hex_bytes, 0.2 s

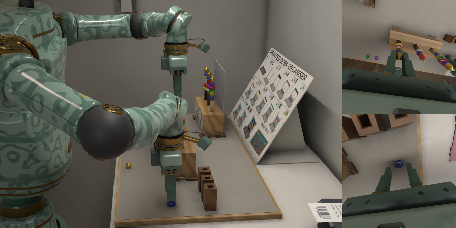R -7 557 991, 1 100 0, 8 0 -100, 36. L 15 402 1286, 2 100 0, 8 0 -100, 15. Camera 1412, 0 34 94, 100 1 0

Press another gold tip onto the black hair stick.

8057FD8B5800800800AC67FD8037E2800800800FFF
